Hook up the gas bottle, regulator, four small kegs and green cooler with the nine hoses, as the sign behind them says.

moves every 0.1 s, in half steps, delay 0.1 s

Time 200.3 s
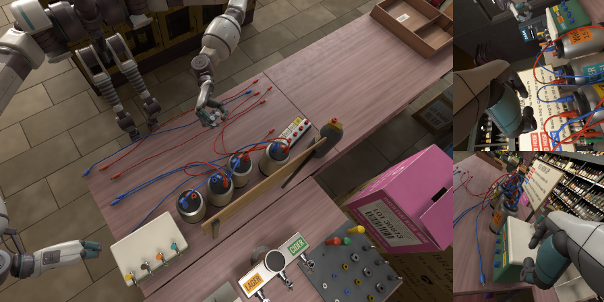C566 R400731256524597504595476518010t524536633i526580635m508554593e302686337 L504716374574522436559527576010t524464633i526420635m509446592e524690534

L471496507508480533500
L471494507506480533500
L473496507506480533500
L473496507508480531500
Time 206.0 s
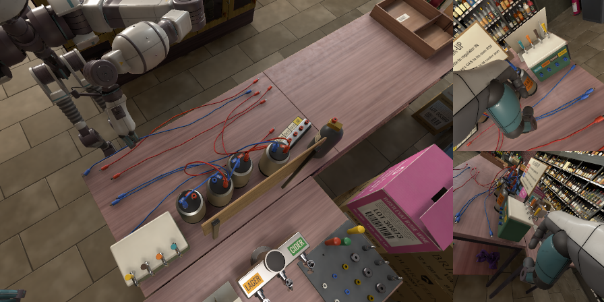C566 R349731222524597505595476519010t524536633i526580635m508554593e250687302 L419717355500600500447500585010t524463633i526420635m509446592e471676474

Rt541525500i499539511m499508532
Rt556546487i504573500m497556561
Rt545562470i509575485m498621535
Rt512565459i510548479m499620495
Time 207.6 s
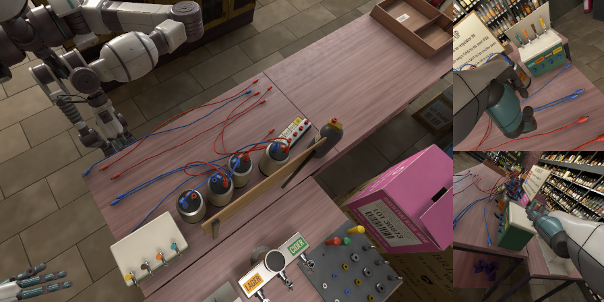C566 R365737229530595509592469524035t572628592i538678619m506689626e257694301 L403728356497600497436500577010t524463633i526420635m509446592e469679461

R585536539503492488500 L407558500495478503500e472516395
R585532539503490488500e555546504 L407556500497478503500e462524391
R585538539503490488500e563554504 L406558502497480503500e459526386
R585534537503492488500 L407556500497480505500e446494389
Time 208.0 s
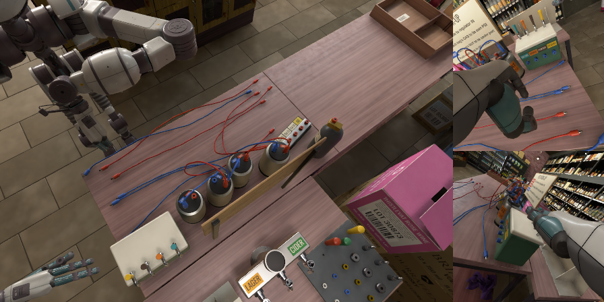C566 R383745238536592513588462529035t572628592i538678619m506689626e268703301 L383740356496600494425501566010t524463633i526420635m509446592e463682439

R584534536503492490500 L405558500497478505500e433456385
R579528537503492490500 L407556500497478503500e419434384
R575526536 L417560501498482501500
R572526531501498496500e556534515 L434566501498484501500e438522413
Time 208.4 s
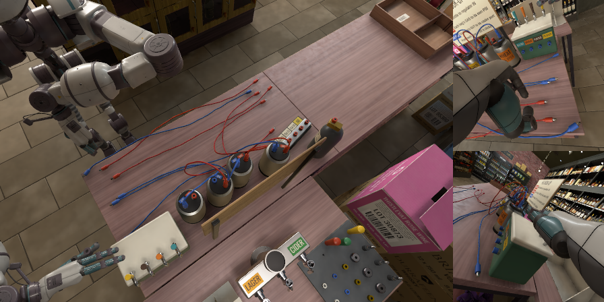C566 R401751245542589518583455534035t572628592i538678619m506689626e282710303 L364752356494599490416500554010t524463633i526420635m509446592e449676415

R569524528 L454576500499488504500e458546439
R565524527 L473580501e469550459
R556522523 L487576501499498502500
R546534522 L495568503
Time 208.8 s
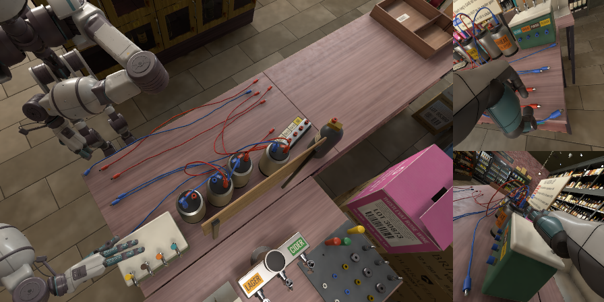C566 R417757252543588519581453534035t572628592i538678619m506689626e296717306 L352769356494599488411500546010t524463633i526420635m509446592e438686400

R533532515 L500546500
R522540510 L500532500
R513536505 L500516500e495502497
R508528502 Le498496499
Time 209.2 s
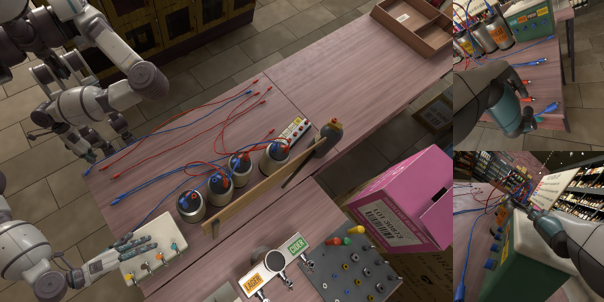C566 R423764255543588519582453534035t572628592i538678619m506689626e300719308 L352778356493599488411499546010t524463633i526420635m509446592e438692399

R503516503
R501512502
hold
hold
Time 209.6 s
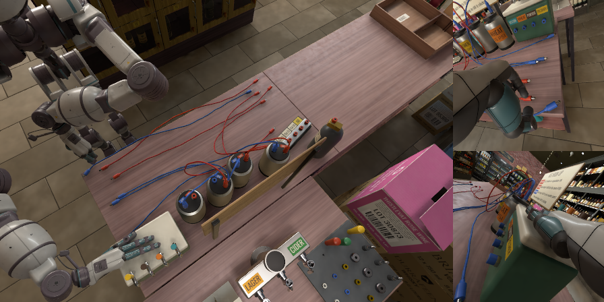C566 R424768255543588519582453534035t572628592i538678619m506689626e302721309 L352779357493599488411499546010t524463633i526420635m509446592e437691399

hold
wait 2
R500504500
R500512500
R500516500
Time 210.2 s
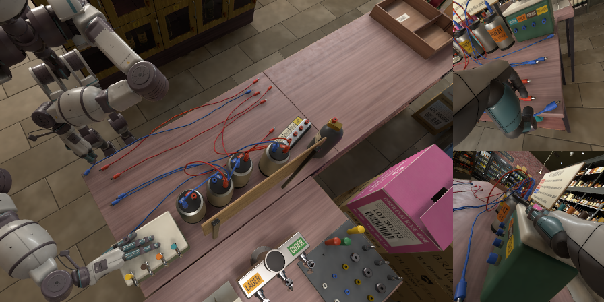C566 R424769255543588518582453534035t572628592i538678619m506689626e302721309 L352778356493599488411499546010t524463633i526420635m509446592e437691399

R500516500
R501522498
R501526498
R499528498t501499501
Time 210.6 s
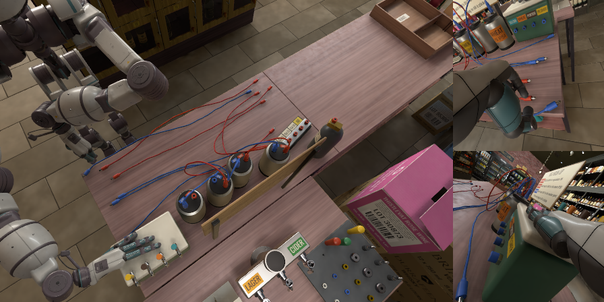C566 R424770255542589519582454534035t572629591i538678619m506690625e304722310 L352778357493599488411500546010t524463633i526420635m509446592e437691399

hold
R498526499
Rt502498501
Rt503498501m501498502
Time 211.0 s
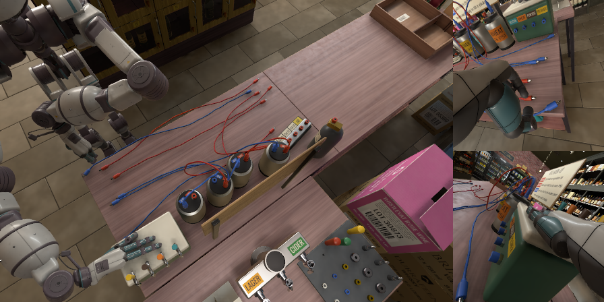C566 R424770255541589519582454534035t571629591i538678618m506691624e305721310 L352778357493599488411500546010t524463633i526420635m509446592e438691399

Ri499499501m501498503
R496530499t503498501 L499506496500498500500
R496534499t504498501i499498502 L498514491
R497536497t504498501 L497528487501496502500
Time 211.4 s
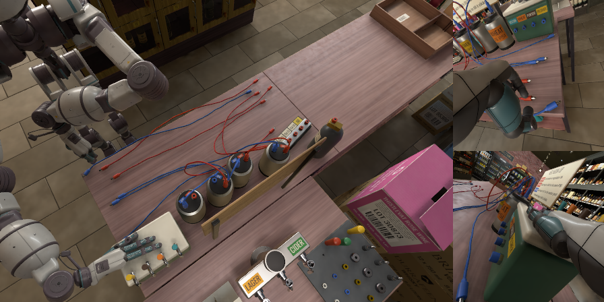C566 R424770255541589520583454533035t570629592i538678618m506691624e306721310 L352779357493599488411500546010t524463633i526420635m509446592e437692399

R497540497i500498502m500498502 L498540485503492505500
R497544497t505498501 L496552484504492507500e493536494
R497548497i500498503m500497503 L496554482504492507500
R497552497t504498501i500497503m501496505 L498550485503494505500
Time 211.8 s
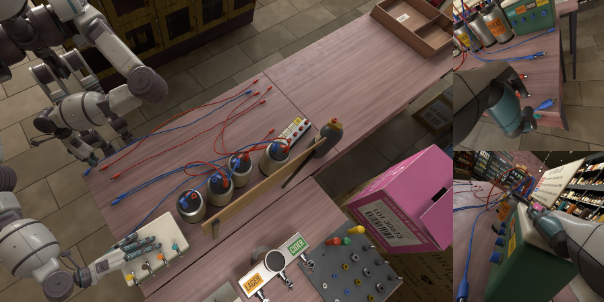C566 R424770255541589520583454533036t572629592i537678618m506691624e306721311 L351786355491599489409496542010t524463633i526420635m509446592e436698398

R499554496495498495500t504498501 L501542488501496502500
Rm501495505 L503534490
Rt504497502i500497504m501496504 L502526492
R497554497t503498502i500496504m501495505 L502518492e499502498
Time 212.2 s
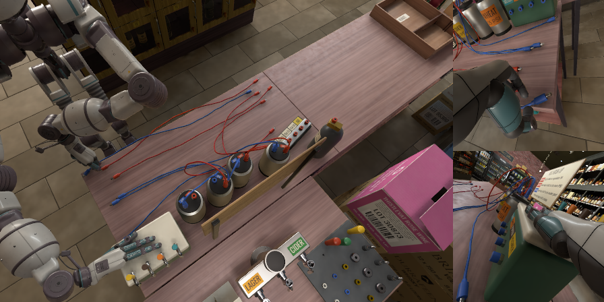C566 R424770255541589520582454533036t574628591i537678618m506691625e307722311 L350794353489599490408494539010t524463633i526420635m509446592e435704397

Rt501498502i500497504 L503512495
Rt501498502m501495506 L503508495
Ri501496504
Rt500499502i501496504
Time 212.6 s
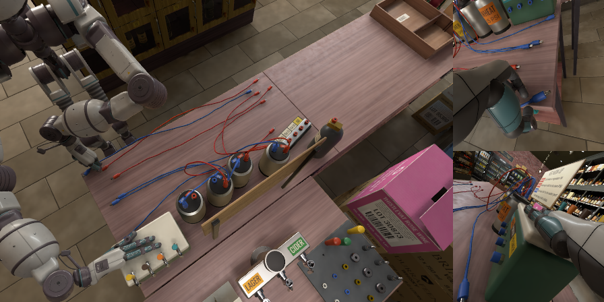C566 R424770256542589520582454533037t576627591i537678619m506690624e306722311 L350797353489599490408494539010t524463633i526420635m509446592e435705397

Rt501498502
Rt500499502i501496505m501495506
Rt500499502i501496505
Rt500499502 L504504493
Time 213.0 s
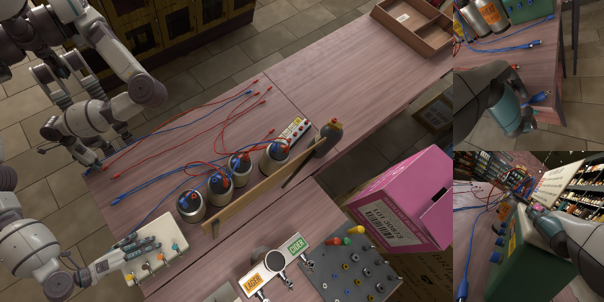C566 R424770255542589521582454533035t573628592i538677619m507690625e307722311 L350797353489599490408494539010t524463633i526420635m509446592e435705397

Rm501494506 L505506489
Rt501498501i501497504
hold
Rt501498501
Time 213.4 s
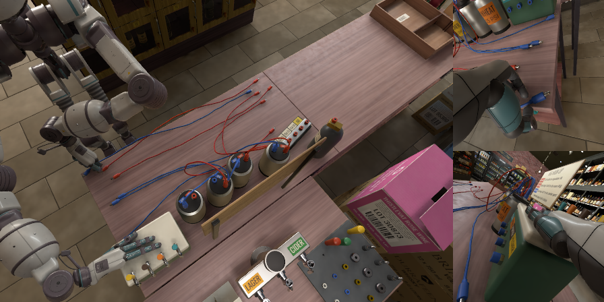C566 R424770256542588520582453533035t572628592i537677620m506690625e306722311 L350797352489599490408494539010t524463633i526420635m509446592e435705397

Ri500496504
Li500501500
Rt506498501i500497503m499494506 Lt500497500i500504500
Rm499494507 Lt500496500i501505500
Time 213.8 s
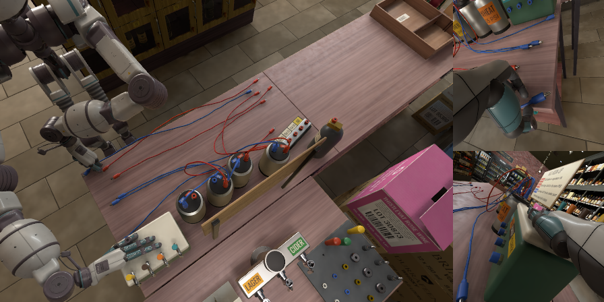C566 R424770255542588521582454533034t568629592i538677620m507690625e308722311 L351797352489599490408494539009t524463633i526420635m509446592e435705397

Lt500496500i501505500
Lt500497500i501505500
Lt500497500i500505500
Lt500497500i500505500
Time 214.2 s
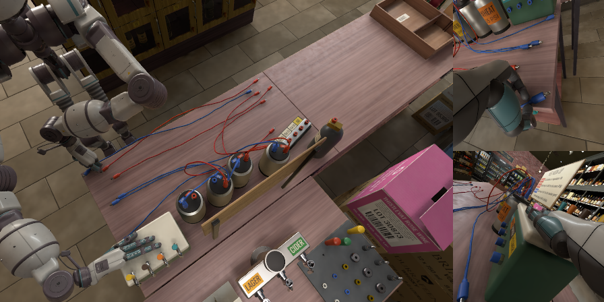C566 R424770256542589520582454533035t573628592i537677619m506690625e306722311 L350797352489599490408494539002t524459633i527427635m509446592e435705397

Lt500496500i500505500
Lt500496500i501505500
Lt500496500
Lt500495500i500499500
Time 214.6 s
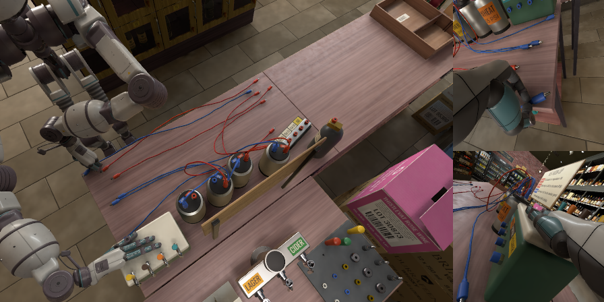C566 R424770256542589520582454533035t573628592i537677619m506690625e306722311 L350797352489599490408494539000t524455634i527433636m509446592e435705397

L504502493t500498499i500502499
L504500493t500496498i500505498m500500498
Rm501493507 L503492495501500502500i501506498m500500497
Ri501496504 L503482495t500496497m500500496
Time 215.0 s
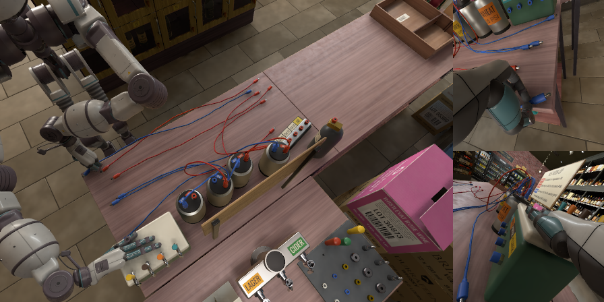C566 R424770256542589520582454533035t573628592i537677619m506690625e306722311 L351796352489599490408494539000t524454634i527433636m509446591e435705398

L505468497t500495497i501506497m500500496
L504456499m500500496e507466504
Rt501498502 L506448502t500494497i501506497m500500497e509460506
L505448503t500493496i501507496m500499497e512464509
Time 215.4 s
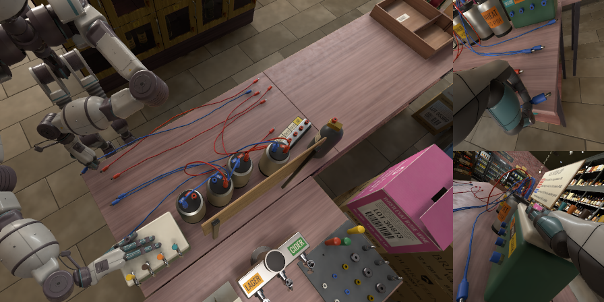C566 R424770256542588520582453533035t573628592i537677619m506690625e306722311 L351788353488599489408493539000t524454634i528434636m509446586e437699399

Rm501494508 L506460502t501492496e512476509
L504476499i502508496m500500498e505480503
Rt502499501i500497503m501493507 L503490497t501492496
Lt501491495i502508495m500500499
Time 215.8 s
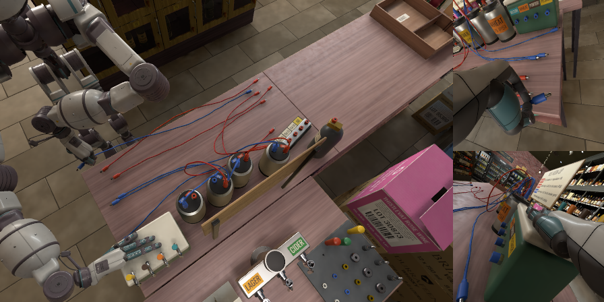C566 R424770256542588521582453533035t571628592i538677620m506690626e307722311 L351780355488599490408493539000t525454634i528435636m509445584e438695400

Rt503498501i500497503m501494506 Li501509495
Rt502499501i500497503 Lt501490495m500500499
Ri500497504 Lt500489495i501510495m500500499
Ri500498503m501495505 Li502510494
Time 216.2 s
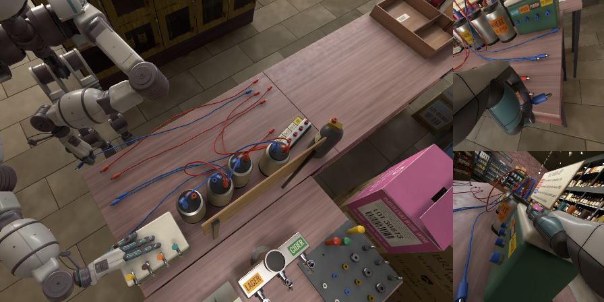C566 R424770256543588520581453533034t573628592i538676620m506689627e306722311 L351779355488599490408493539000t525453633i528435636m509445582e438694400

Rm501495504 Lt501488494i502511493m500499499
Ri500498502m502495504 L504506493
Rm502495503 Lt500486493i499513492m500500499
Rt501499500i500499501m502496502 Lt499485492m500500499
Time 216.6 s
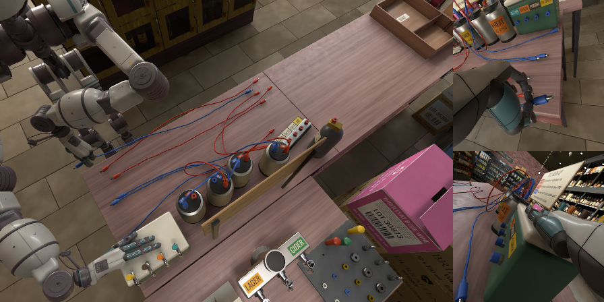C566 R424770256543588520581453533034t573628592i538676621m506689627e306722311 L351780355488599490408493539000t527454634i534435636m509444581e438694400

Rm502497501 Li499513491
Rm501495503 Lt502488494i503511493m500500498
Rt502499501m501498501 Lt501490495i502510494
Rt501499501m500499500
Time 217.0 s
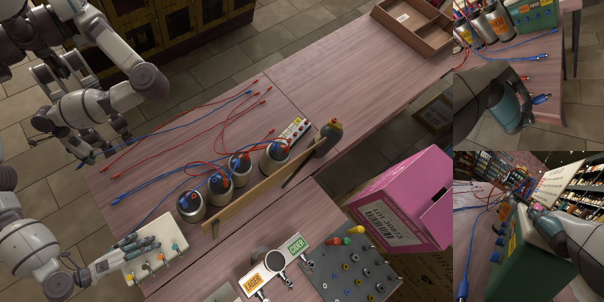C566 R424770255541589520582454534034t571629591i538678619m507689624e307722311 L352780355488599490408493539000t525454634i531435636m509444580e438694400

Rt502499501m500501499 Lt499489494
Rt503498501m500496506
R499554496t504498501i500497504
Rm499495507 L504504493
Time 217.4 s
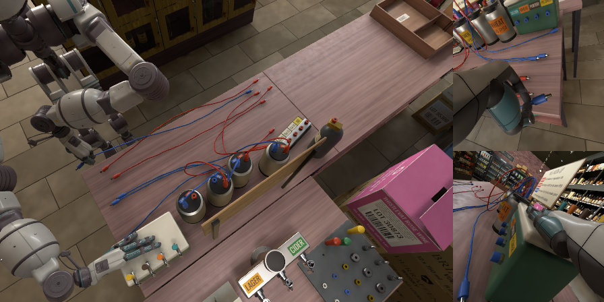C566 R424770256541589520582454534035t571629591i538678618m507690623e306722311 L351780355488599490408493539000t524454634i528434636m509445579e438694400

Rt504498501m499497504 L510496492501498502500
Rm499496505 L518486488501496502500t502488494
Ri500498502m499495506 L533470484501490504500i503511493
Rm499494507 L546456481501486504500e532472535
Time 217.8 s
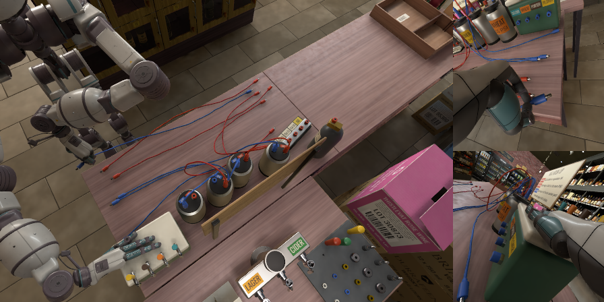C566 R424770256542589520582454534035t574628591i537678619m507690625e306722311 L353778354488599490408492537000t524454634i528434636m509445579e440694401

L559438478500482506500t501487493i500512492e539462547
Ri500497503 L569428475502480507500i494510494e538454551
Rt501499501m499495506 L575426472502478507500t500490494i496509494e539454556
L578428471502478509500t503490495e535458557
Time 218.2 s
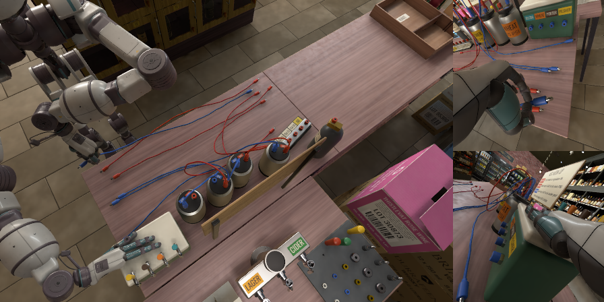C566 R424770256542588520582453534035t574628591i537677619m507689626e306722311 L363765351485598488404488526000t522453634i528435636m509445579e447686410

L582432470500478508500t503492496i502508495
Rt500499501 L587438469500478506500t502495498i501505497m500500502
L589442467502478507500m500501504
Ri501497503 L590442466502480507500m500501505
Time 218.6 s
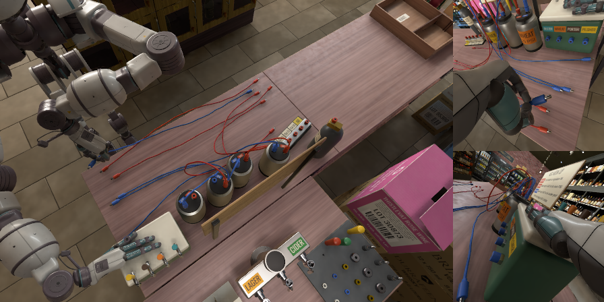C566 R424770256542589520582454534034t572629591i537677619m507690626e307722311 L382748345481597485402482508000t522454634i528434637m509445580e456678425

Rm498494506 L590442466500480506500m500500504e521474545
Rt502498501 L591444468500478506500t502494497i501506496e516476541
Ri500497504 L591444468500478506500e515476539
Rt503499501 L591446468502478509500t503493497i502507496m500500499e509480529
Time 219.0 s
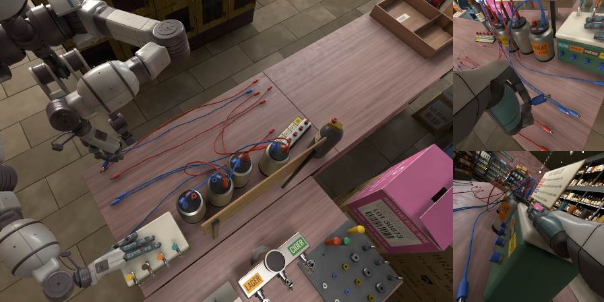C566 R424770256542589520582454534034t570629591i538677619m507690625e307722311 L398736340479596483403478495000t522454634i528434637m509445584e459674432

Rt503499501 L589448467500478506500t503492496e504464526
Rt504498501 L587454467500478506500i502508495m500500498e498452522
Rt504498501 L580478469500478506500t503491496e500470516
Rt505497501 L574508472500478506500i500509494e504500509
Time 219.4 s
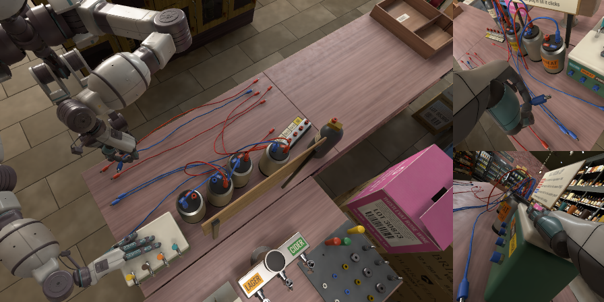C566 R424770256542588520582453534034t570629591i537677619m506690625e307722311 L415724335476595480406472480000t523454634i529434636m509445583e460667438

L560546474500478506500t502490495m500500499e506522502
L551578478500478506500i502510494e507540496
Rm499494507 L544598481500478506500t503489495e509550496
Rt504498501 L541604484500478506500t503488494i502511493e507550496
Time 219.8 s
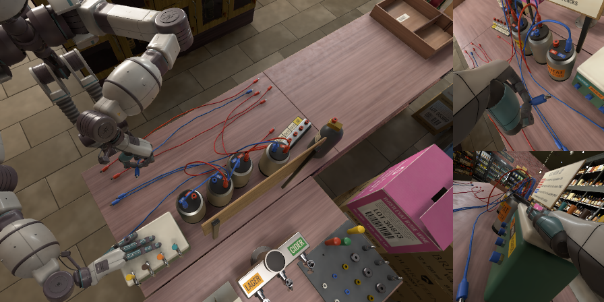C566 R424770256542588521582454534034t571629591i538677620m506690625e307722311 L428731331475594476412468465000t522454634i528434636m509445582e461671439

Rm498494507 L539610485502478507500e506556493
Ri500497503 L539610483500478506500i502512493e505556495
Rt505498501 L540610482500478508500t504487493i503512492m500500501e503554495
L539608483500478508500t503486493i501513492
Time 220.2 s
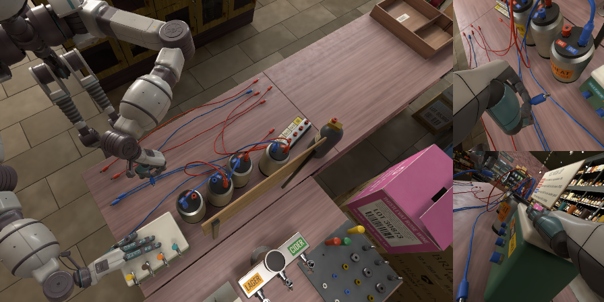C566 R424770256542588520582453534035t572628591i538677620m507690626e307722311 L436752328474593473421463452000t523454634i529434636m509445582e462682437

L535598486500480506500e501564496
L531586485501484504500t504485492i503514491
Rt499499502 L524564488501488502500m500500499
Rt498500502 L515544489499492502500t504484491i503515490
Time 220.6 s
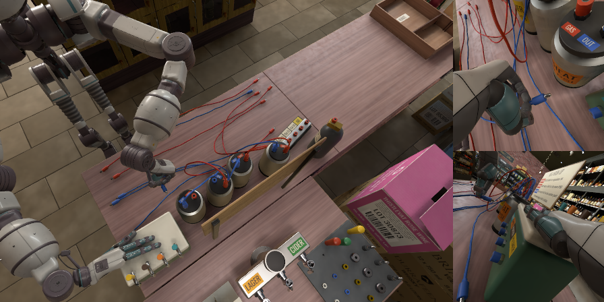C566 R424770256542588519582453534036t577627591i537677619m505690626e306722311 L442771326473591469430460441000t522453634i528435636m509445583e462694436

Rt498500502 L508522492
Rt497500502 L506512493t504483491
Ri501498503m500494506 Li503516489m500500499
Rt498500501 Lt504482490i503517489
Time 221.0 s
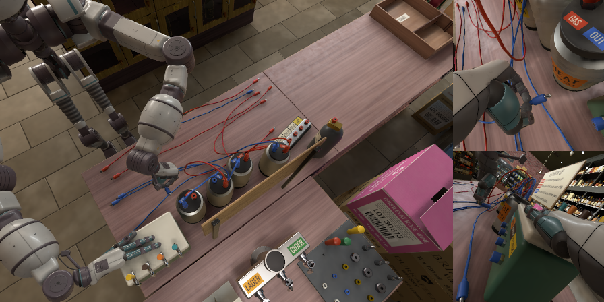C566 R424770256542588520582453534035t576627591i537677620m505689626e306722311 L444776326474591468433459439000t523453634i528435636m509445582e462697435

Li503517488
Rt500499501i501498502 Lt504481489m500499499
Rt501499501i501499501 L503506490i504518487
L498508485t504480489m500500499
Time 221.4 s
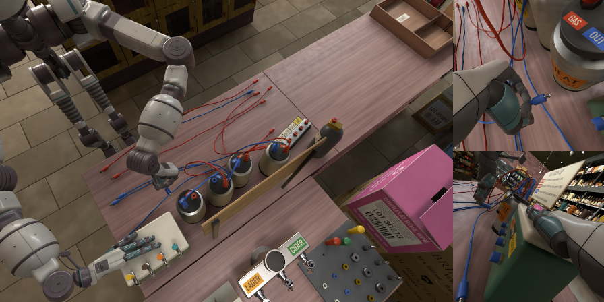C566 R424770256542588520582453534034t571629591i538677620m506689626e307722311 L444776326474591468433459439000t523453634i528435636m509445581e462697435

Ri500498502 L490512475500502500500t505480488i504519486m500500499
Rt503498501 L480516464500504500500
L475518452501506498500m500500499
Rt504498501m500494507 L470520442501506498500t504481489i504518487e474504450
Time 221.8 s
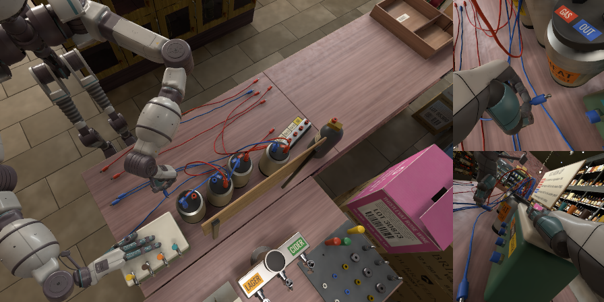C566 R424770256542589520582454534034t570629591i538677619m506690625e307722311 L441777321473591468431459440000t522453634i528435636m509444579e459699430

Rt504498501i500497503 L472520441498506499500t504485492i503515491m500499498e474502450
Rt504498501 L481516447498504499500t503489494i502511493
L492514461t503488494
Ri499498503m499494507 L499510473500502500500t503491495i502509494m500501502
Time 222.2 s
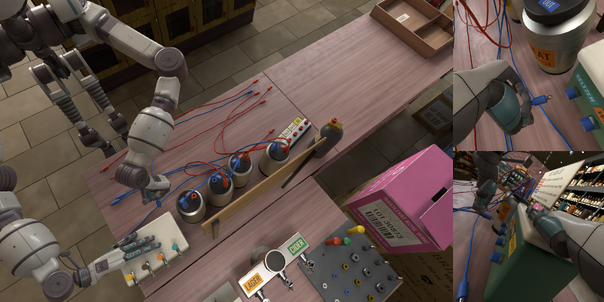C566 R424770256542589520582454534035t572628591i538677619m507690626e307722311 L435779312473591468429459443000t522453634i528435636m509444578e455699422

Rt503498501 L505510483t502493497i501507496m500501504
Lt502495498i501505497m500501505
Rm499495505 Lt502494497m500501505
Ri499498502 Li501506496
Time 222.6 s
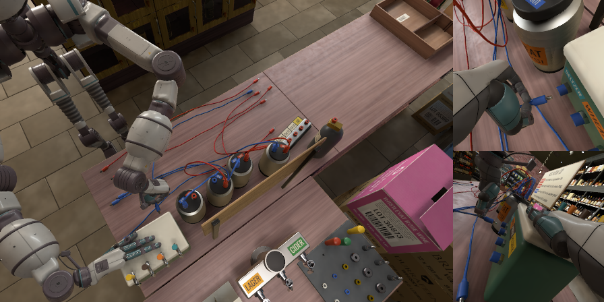C566 R424770256542588520582453534035t571628591i538678619m507690626e307722311 L435780309473591468428459444000t522454634i527434637m509445581e453700420

L502506494t503493497i502507496m500500501
Rt505498501m499494506 Lt503492496m500500499
Li502508495
Ri499497503 Lm500500498
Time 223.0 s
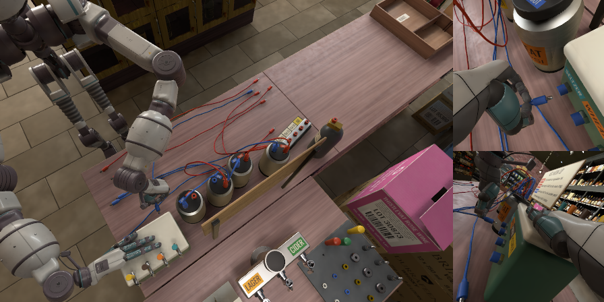C566 R424770256542589520582454534035t575628591i537678619m506690625e306722311 L435779309473591468428459444000t523454634i529434637m509445584e453700420

L504510493t502495498i500505497m499500500
Rt500499501m500494507 Lm500500501
Rm500494507 Lm500500503
Rt501499501 Lt502494497i500506496m500500502
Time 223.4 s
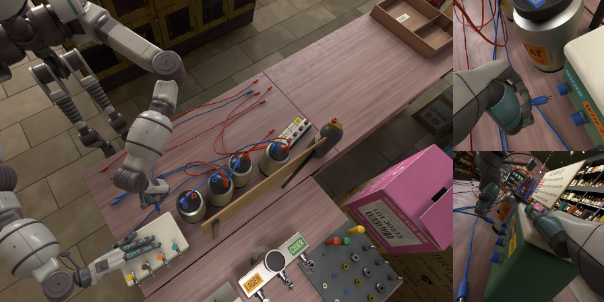C566 R424770256542589520582454534035t574628591i537677619m506690625e307722311 L435780309473591468428459444000t523454634i528434637m509445583e453700420

hold
L504504493502498501500t502493497i501507496m500500499
Ri500498503 L506502491t503492496m500500498
Rt502499501 L507500487503496503500i502508495
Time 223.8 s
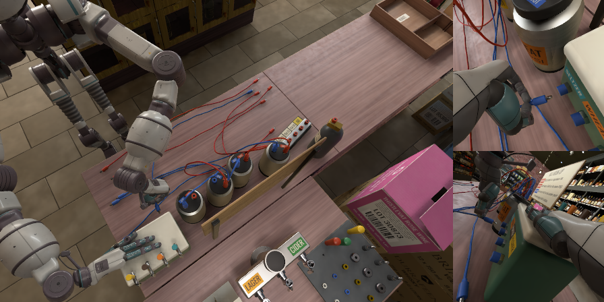C566 R424770256542588520582453534035t573628591i537677619m506690626e307722311 L435779309473591468429459443000t522454634i528434636m509445585e453700419

L507500487503496503500t503491496m500500498
Rt501499501 L508498486503496503500i502509495m500500498
Rt502498502 L510500486504496501500t503490495m500499498
Rt501499501i500498502m501494507 L510502484i501510494m500499498
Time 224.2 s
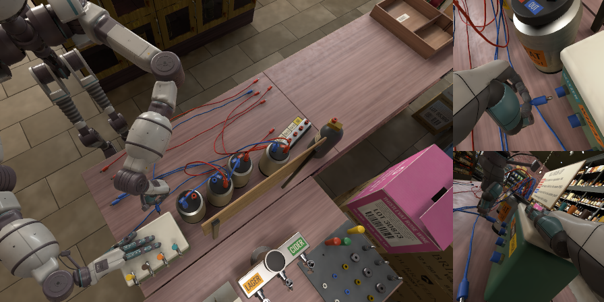C566 R424770256542589520582454534035t574628591i537678619m506690626e306722311 L436778308473591469431459441000t523454634i528434636m509445582e452700418

L510506484502498501500m500499498
Rt500499501 L510506484t503489495m500500498
Ri500497503m500494506 L508508484
Rt500499501 L509508482
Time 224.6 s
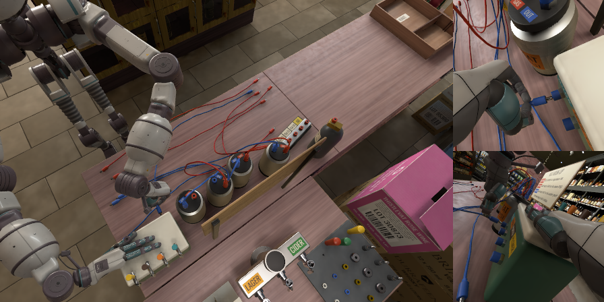C566 R424770256542589520582453534035t574628591i538678619m506690626e306722311 L437777306473591469432459439000t522454634i528434636m509444580e451700416

Rt501499501m500494506 L508506484t503491496i502509495
L510504484t502494497i501506496m500500501
Lt502495498i501505497m500501504
Rt503498501m500494507 L507508489m500501506
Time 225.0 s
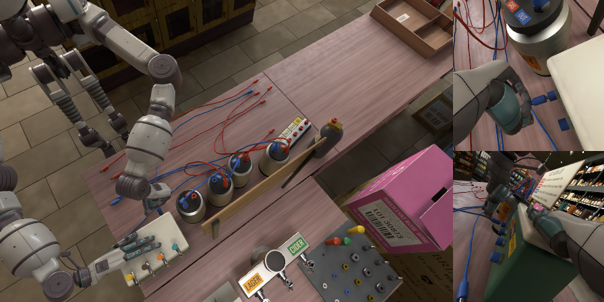C566 R424770256542588520582453534034t571629591i538677619m507690625e307722311 L438777304473591470432459439000t522453634i527434637m509444579e450700415

Lm500501506
Rt504498501 Lm500500504
Rt504498501 Lm500500503
R499558496
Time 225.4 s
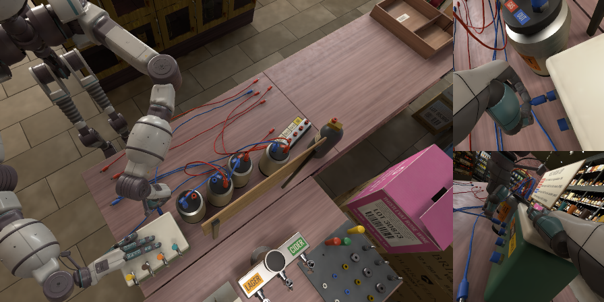C566 R424770256542589520582454534034t571629591i538677619m507690626e307722311 L438777304473591469432459439000t522453634i527434637m509446586e450700414

R499560496t504498501
R499564496m499493507
hold
R499566496
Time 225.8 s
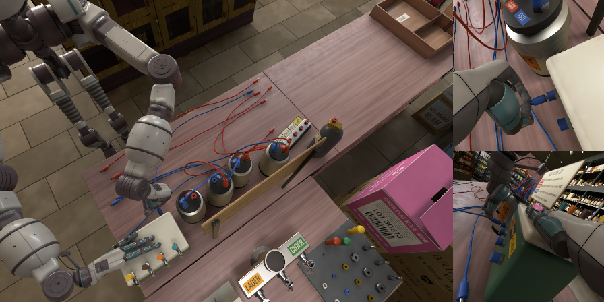C566 R424770256542588520582453534035t573628591i538677619m506690626e307722311 L438777304473591469432459439000t522453634i527434637m509446588e450700414

hold
Rm500493507 Lm500500501
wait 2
Rm501493508 L507508489
Rt501499501 L510510486
L513510483
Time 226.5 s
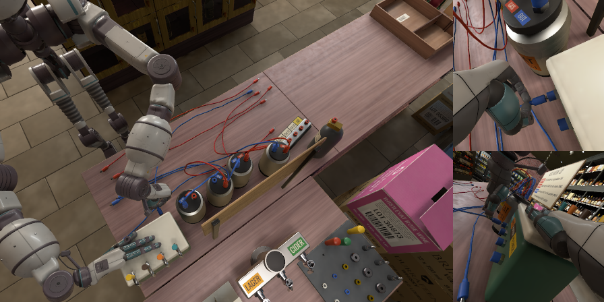C566 R424770256542589520582454534035t573628591i537677619m506690625e307722311 L438777304473591469432459439000t522453634i527434637m509446589e450700414

Ri500497504 L513510481
L516508477t503495497
L516508477
Rm501492509 L517506475i501506496
